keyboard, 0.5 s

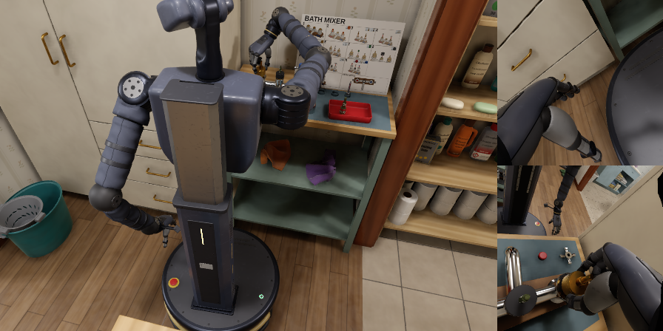R 59 697 1347, -1 100 0, -81 -1 -58, 24, tips 16 18 125, 15 71 126, 6 44 74, -10 40 66, -21 39 60. L -334 1264 902, 0 100 0, -16 0 -99, 96, tips 15 12 123, 21 -106 124, 4 -106 125, -13 -107 122, -28 -104 102. Base. Camera 1673, 1 68 73, 100 -1 0

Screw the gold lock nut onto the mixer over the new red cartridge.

R> w1 e24 x17 thumb 2 19 -4 index 2 -15 -5 middle 0 0 -5 ring 0 0 -5 little 0 0 -3
